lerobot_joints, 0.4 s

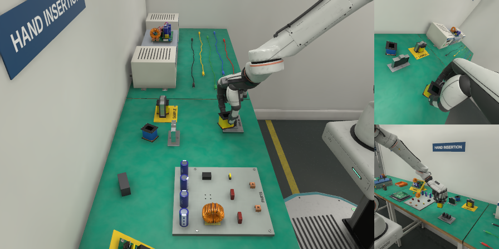R joints 5 8 125 -65 53 93, 528 -160 109, 0 1 -100, 25 -97 -1, 21, tips 21 38 176, 21 96 178, 9 64 89, -14 60 80, -31 59 73. Torso joints 488. Camera 766 660 690, -9 -80 -60, -99 11 1
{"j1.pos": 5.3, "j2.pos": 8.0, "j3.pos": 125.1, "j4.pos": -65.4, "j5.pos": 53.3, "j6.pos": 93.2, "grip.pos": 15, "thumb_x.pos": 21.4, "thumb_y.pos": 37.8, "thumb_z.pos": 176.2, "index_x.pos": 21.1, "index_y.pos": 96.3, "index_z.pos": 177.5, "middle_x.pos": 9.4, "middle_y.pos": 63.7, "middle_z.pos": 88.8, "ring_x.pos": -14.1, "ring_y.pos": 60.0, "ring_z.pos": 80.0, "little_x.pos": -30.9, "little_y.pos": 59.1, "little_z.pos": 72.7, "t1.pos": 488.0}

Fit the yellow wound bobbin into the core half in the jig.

{"j1.pos": 12.6, "j2.pos": 8.4, "j3.pos": 122.9, "j4.pos": -64.8, "j5.pos": 61.1, "j6.pos": 94.8, "grip.pos": 4, "thumb_x.pos": 22.2, "thumb_y.pos": 55.3, "thumb_z.pos": 171.7, "index_x.pos": 23.5, "index_y.pos": 79.5, "index_z.pos": 173.1, "middle_x.pos": 9.4, "middle_y.pos": 63.7, "middle_z.pos": 88.7, "ring_x.pos": -15.1, "ring_y.pos": 61.7, "ring_z.pos": 79.0, "little_x.pos": -30.3, "little_y.pos": 58.9, "little_z.pos": 72.9, "t1.pos": 488.0}
